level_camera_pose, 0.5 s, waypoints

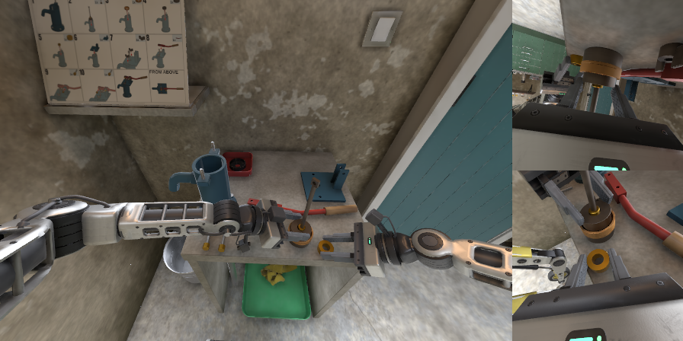R 190 472 229, -75 59 30, 37 0 93, 39. L 118 434 267, 88 44 16, -18 0 98, 51. Base. Head 3 41. Camera 493, 0 66 75, 100 0 0
R548618307425559530537500593039 L530609317588544516482500598051 B500500500 E500500

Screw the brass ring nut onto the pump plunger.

R548618307425559530537500593029 L530611316588544516482500598063 E500499
